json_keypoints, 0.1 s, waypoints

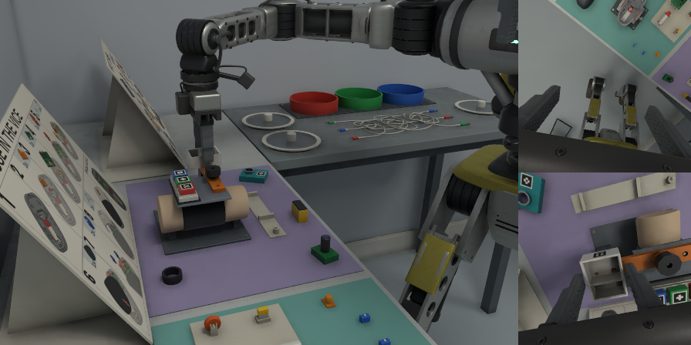R 404 -432 127, 0 0 -100, 40 92 0, 53. L 382 130 391, 0 0 -100, 0 -100 0, 110. Base. Camera 888 267 454, -61 -68 -41, -74 67 -1
{"right": {"points": [404.0, -432.2, 247.0, 390.0, -465.9, 127.0, 418.9, -399.0, 127.0]}, "left": {"points": [382.3, 130.3, 510.7, 382.3, 65.3, 390.7, 382.2, 195.3, 390.7]}, "base": [0.0, 0.0, 0.000]}

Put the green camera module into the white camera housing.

{"right": {"points": [401.3, -428.9, 258.5, 387.0, -462.5, 138.6, 415.7, -395.6, 138.5]}, "left": {"points": [381.6, 130.9, 511.6, 381.7, 65.8, 391.7, 381.5, 195.8, 391.6]}, "base": [-0.6, 0.1, 0.000]}
